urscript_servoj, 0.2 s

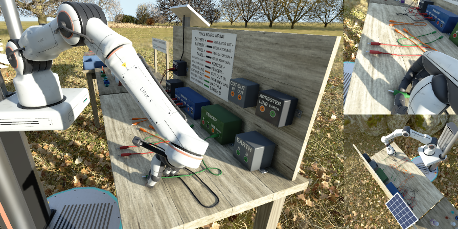R joints 37 66 69 -126 -100 93, 487 -246 -3, -41 8 -91, 21 98 -1, 0, tips 25 51 154, 26 78 156, 9 61 95, -14 57 86, -30 57 77. Torso joints 591. Base. Camera 520 -806 495, 6 91 -42, 100 -7 0
servoj([0.6530, 1.1539, 1.1980, -2.1945, -1.7468, 1.6197])
rq_move(255)
set_thumb([0.025, 0.051, 0.154])
set_index([0.026, 0.078, 0.156])
set_middle([0.009, 0.061, 0.095])
set_ring([-0.014, 0.057, 0.086])
set_little([-0.030, 0.057, 0.077])
set_torso([0.591])
set_base([0.000, 0.000, 0.0000])

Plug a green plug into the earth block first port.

servoj([0.6529, 1.1579, 1.1970, -2.1932, -1.7478, 1.6198])
set_thumb([0.025, 0.059, 0.151])
set_index([0.027, 0.071, 0.153])
set_middle([0.009, 0.062, 0.091])
set_ring([-0.014, 0.058, 0.082])
set_little([-0.030, 0.058, 0.075])
set_base([0.000, 0.000, -0.0001])
